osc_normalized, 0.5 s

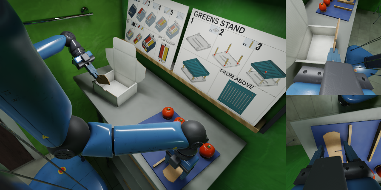R 372 -457 35, 1 0 -100, 12 99 0, 66. L 430 102 122, 11 -75 -65, -99 -3 -13, 2. Base. Camera 75 -508 631, 57 46 -68, 68 -73 7

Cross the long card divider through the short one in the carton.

[0.002, -0.002, -0.093, 0.000, 0.000, 0.000, -0.40, 0.000, 0.000, 0.000, 0.000, 0.000, 0.000, 1.00, 0.000, 0.000, 0.000]
